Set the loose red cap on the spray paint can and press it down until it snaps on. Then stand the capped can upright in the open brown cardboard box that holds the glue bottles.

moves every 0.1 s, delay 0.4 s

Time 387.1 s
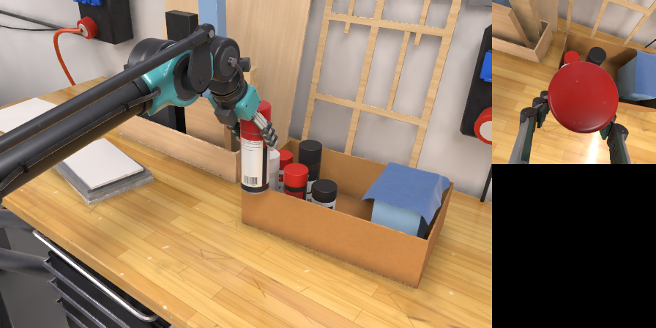C529 R508601466530583547585500447066

R552497514
R551503518
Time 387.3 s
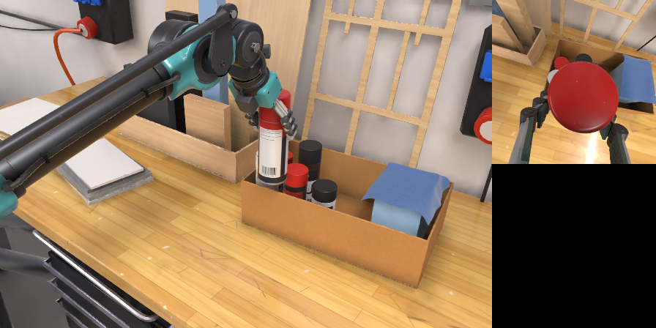C529 R519595466530583547585500447066

R549507521
R545511521
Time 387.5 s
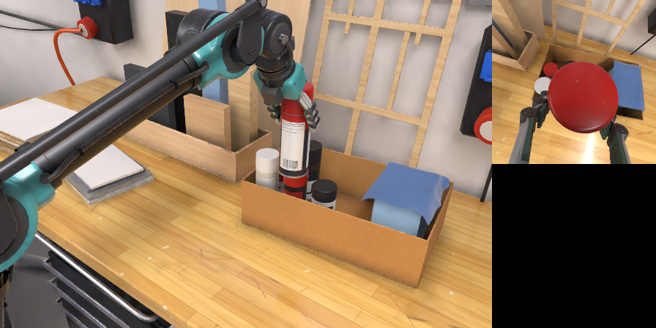C529 R531594468530583547585500447066

R539512520
R529509516
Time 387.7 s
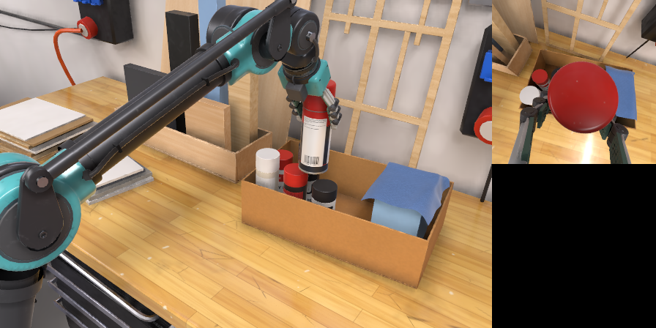C529 R542595473530583547585500447066

R519505510
R509501504
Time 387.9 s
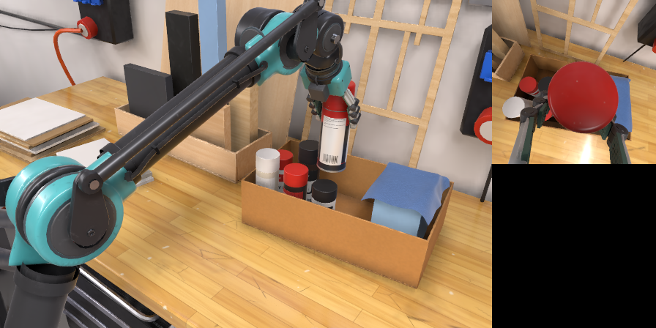C529 R552597478530583547584500447066

hold
hold
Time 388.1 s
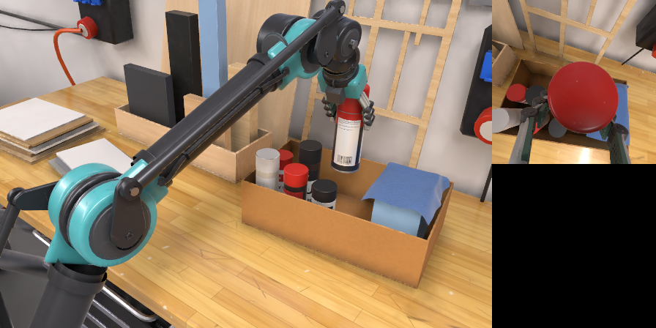C529 R559600482530583547584500446066

hold
hold
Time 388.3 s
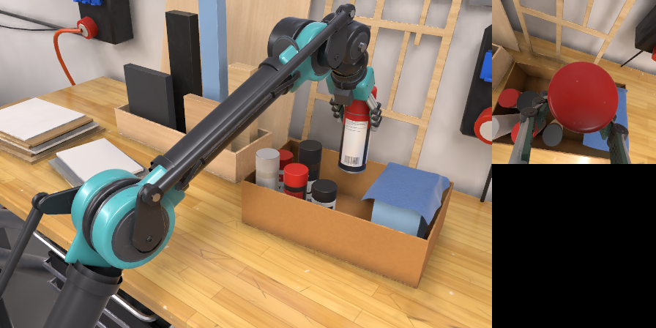C529 R562601483530583547584500446066

hold
R497496499
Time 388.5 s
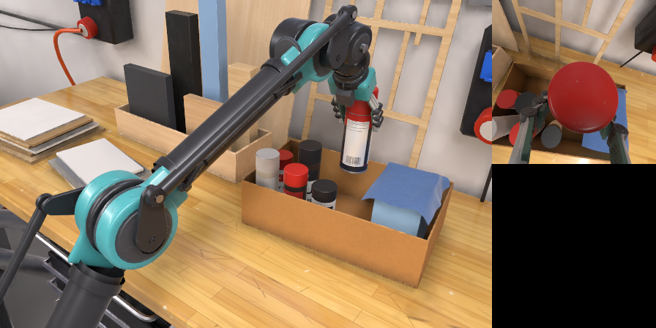C529 R562601484531583547584500446066

hold
hold
R499497499
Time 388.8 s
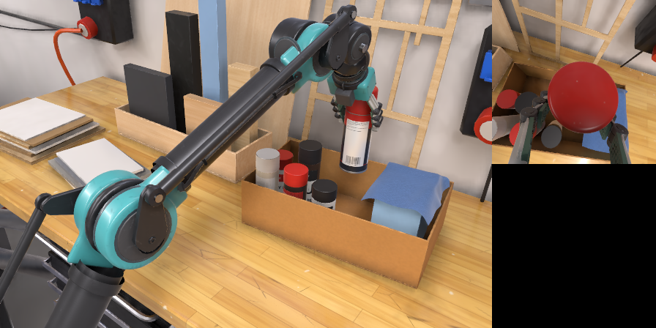C529 R562601484531583547584500446066

hold
R499498498
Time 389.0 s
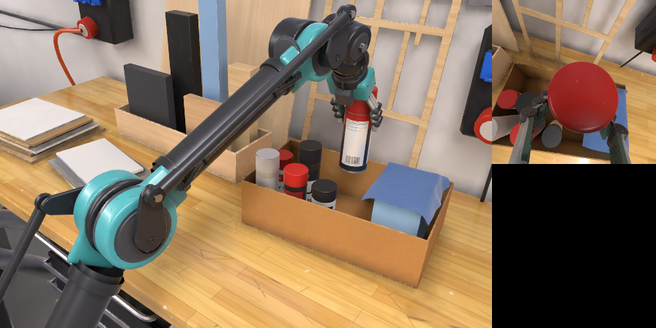C529 R562601484531583547584499446066

R498506498
R498515498
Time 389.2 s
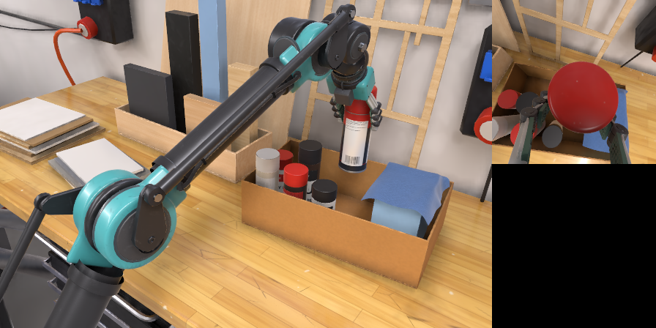C529 R562601484531583547584500446066

R498527499
R498536498
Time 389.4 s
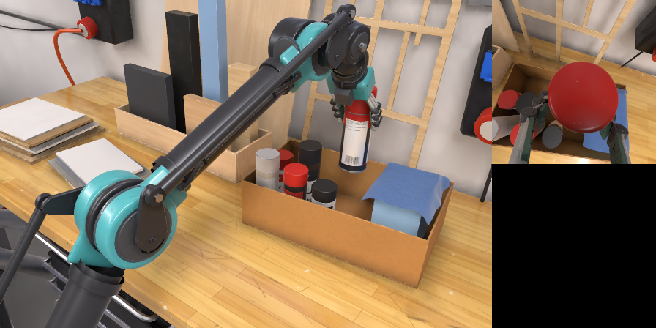C529 R562601484531583547584499446066

R499542498
R499544498
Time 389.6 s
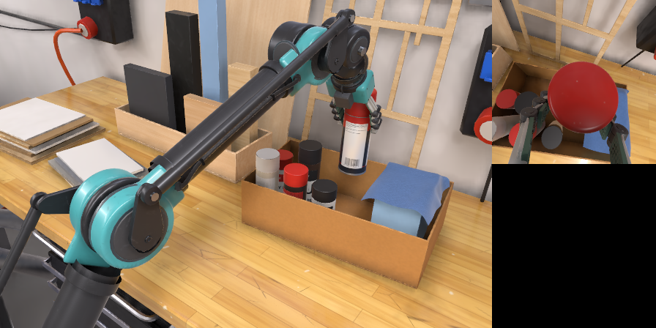C529 R562605484531582547584500446066

R499543498
R498540498
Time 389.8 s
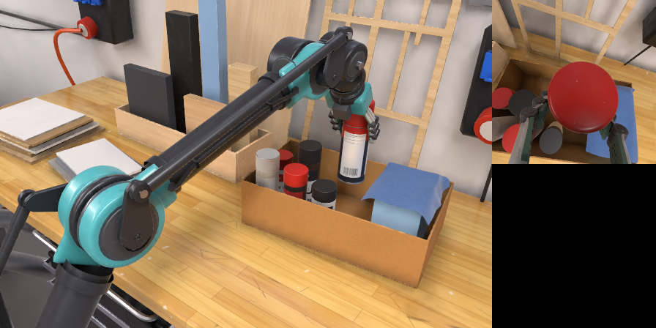C529 R561614484531582548584499446066

R498531498
R499521499
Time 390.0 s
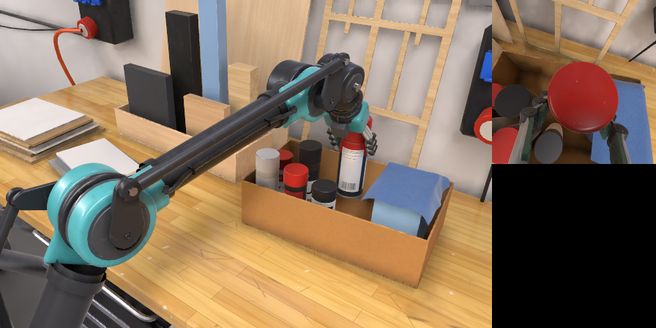C529 R562624484531582548584499446066

R499513499
R499508498501499500500
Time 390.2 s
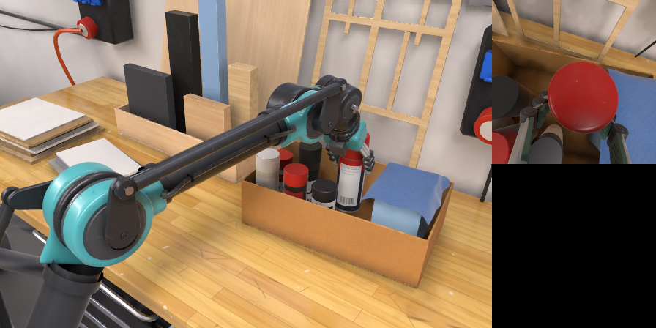C529 R561634484531582548584499446066

R498502498
R499499498500500500500
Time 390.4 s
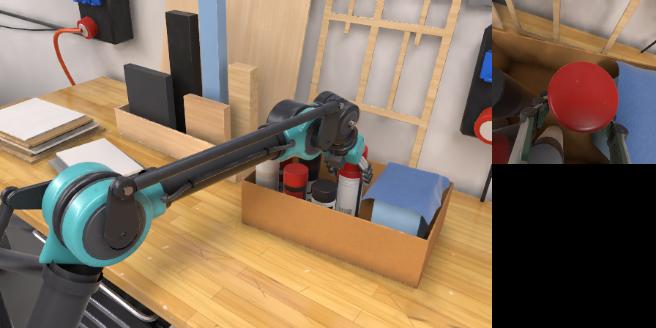C529 R561640484531582547584499446066

hold
hold
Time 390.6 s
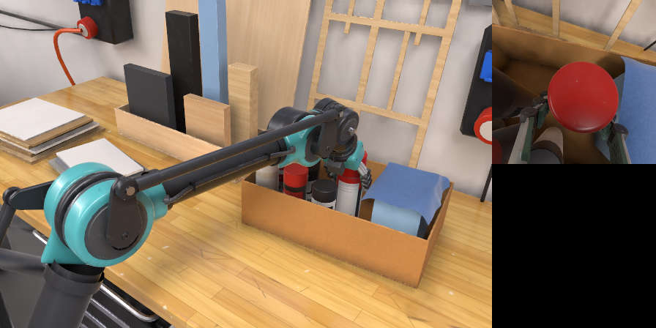C529 R561642484530582549585500447066

R499497499
hold
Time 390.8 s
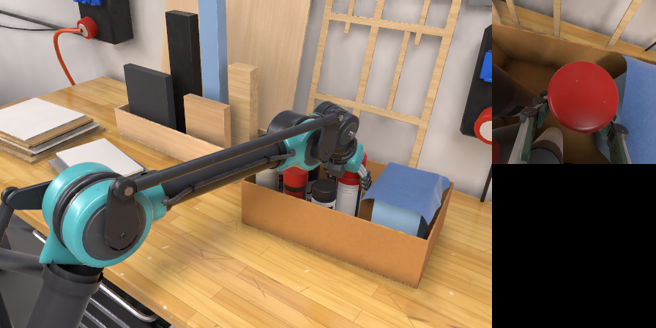C529 R561642484531582548585500447066

hold
R499497498
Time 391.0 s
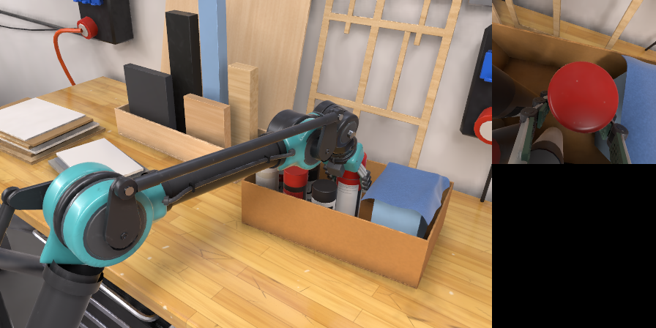C529 R561642484531582548585500447066

R499498498501500500512
hold
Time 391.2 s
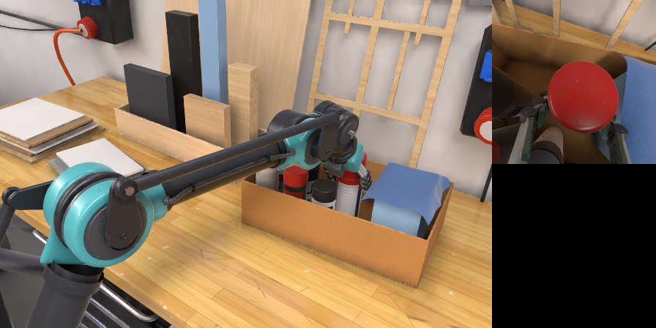C529 R561642484530582548585500447066

R499498499500500500500
hold
hold
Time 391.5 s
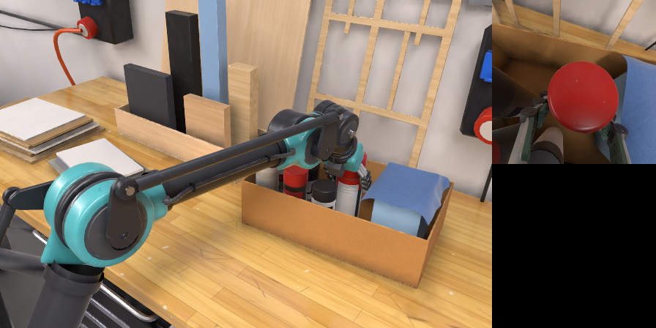C529 R561642484530582548585500447066

R498492496
R496484493
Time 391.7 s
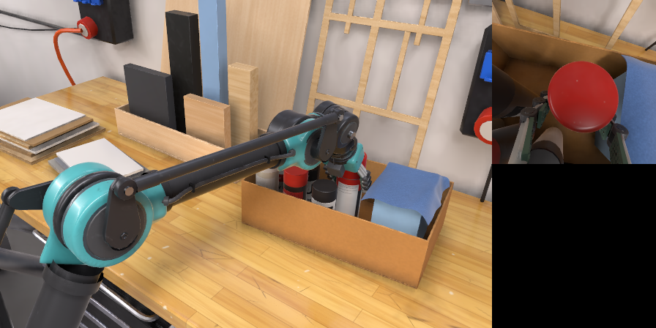C529 R561642484530582548585500447072

R493473489
R491463486
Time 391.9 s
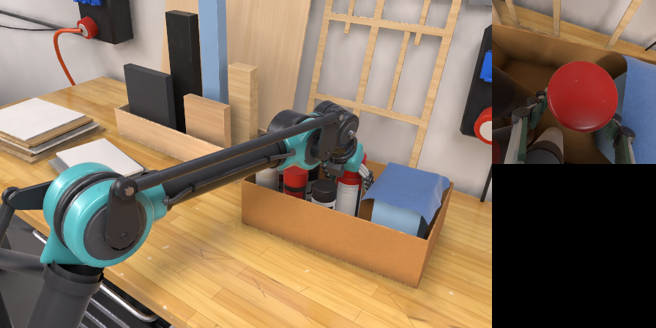C529 R561642484530582548585500447078

R489456484
R489455484500500500500
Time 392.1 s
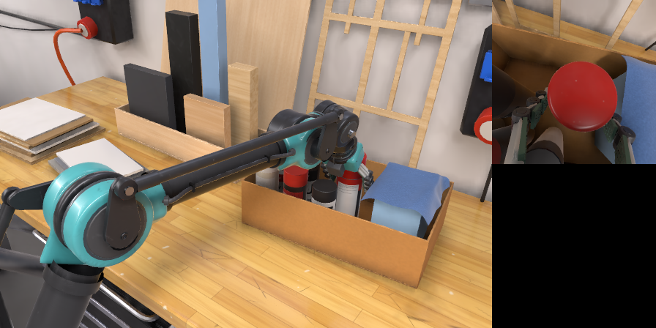C529 R561641483530582548585500447078

R489456484
R490458485
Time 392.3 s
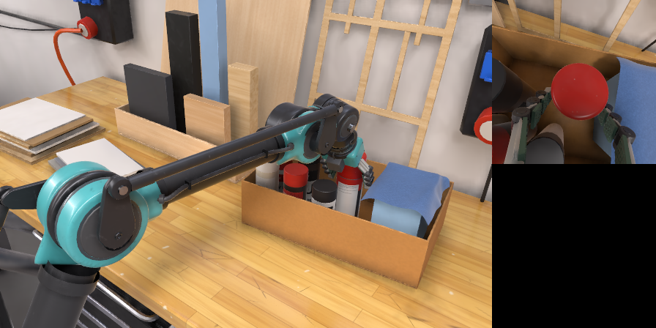C529 R559634481530582548585500447078

R492466487
R494476490
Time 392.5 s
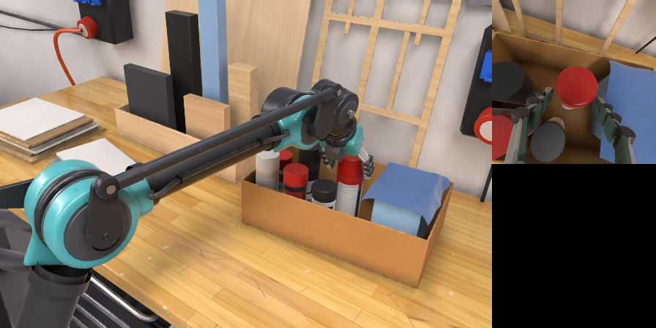C529 R557625478530582548585500447078

R496486494
hold
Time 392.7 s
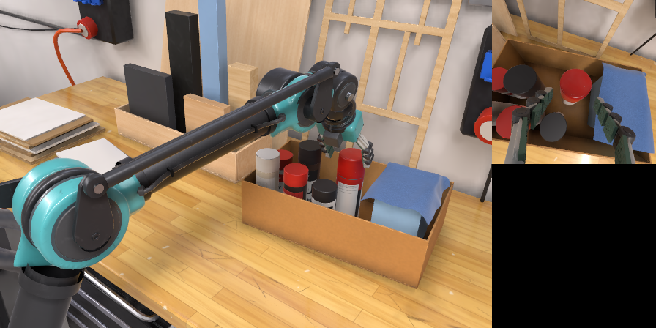C529 R555616474530583548585500447078

hold
hold
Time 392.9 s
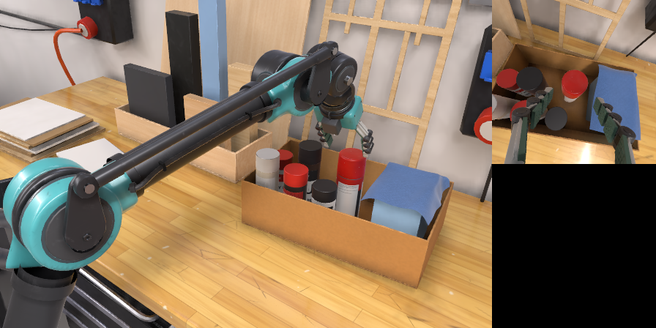C529 R554609472530583548585500447078

hold
hold
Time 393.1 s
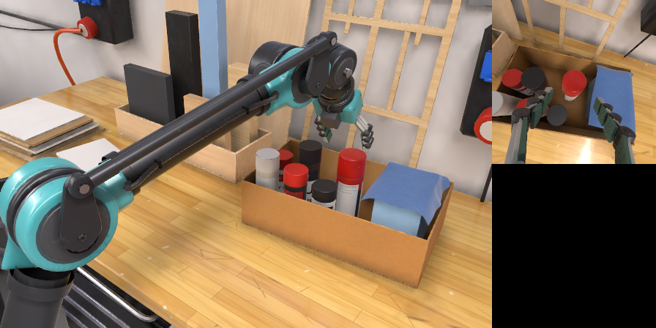C529 R553607471530582548585500447078

R500499499
hold
hold
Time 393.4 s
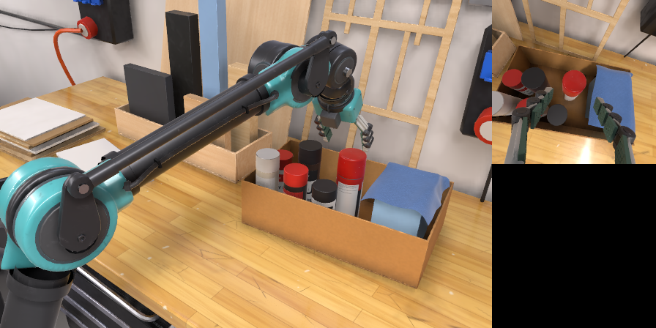C529 R553607471530582548585500447078

hold
hold
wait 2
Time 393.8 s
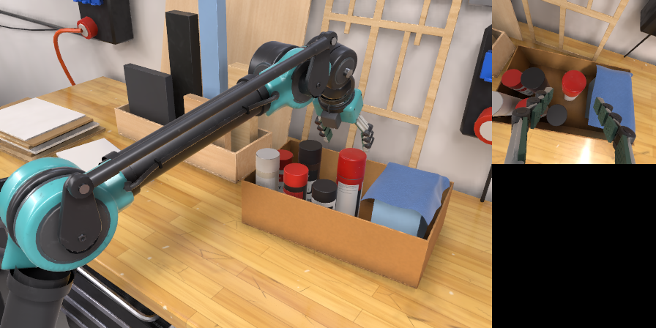C529 R554608471530582548585500447078

hold
R499498499
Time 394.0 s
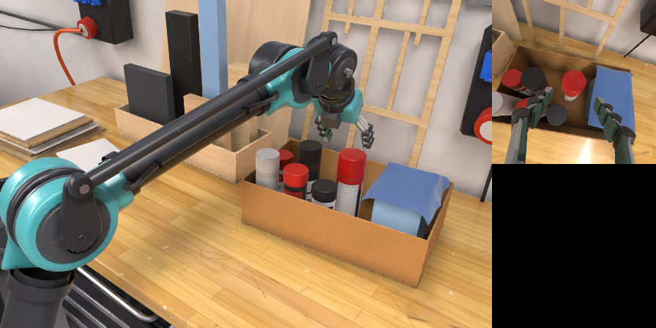C529 R554608471530582548585500447078

hold
hold
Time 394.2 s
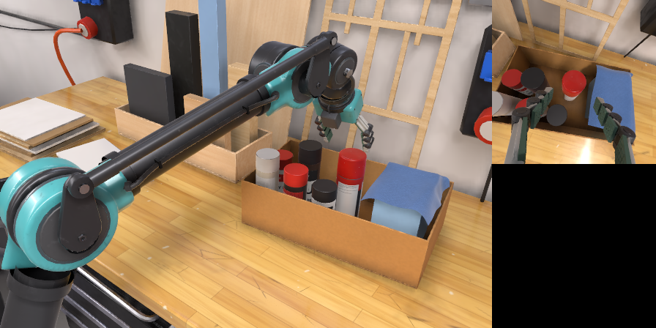C529 R554608471530582548585500447078

hold
hold
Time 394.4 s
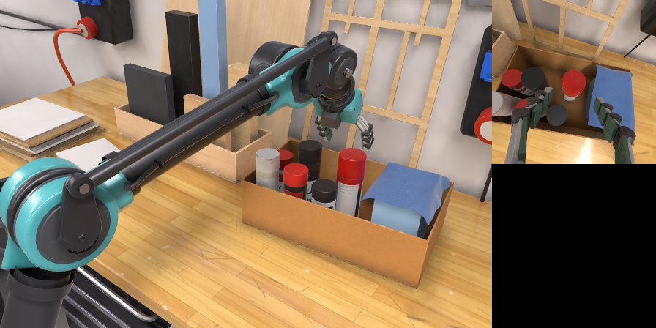C529 R554608471530582548585500447078

done
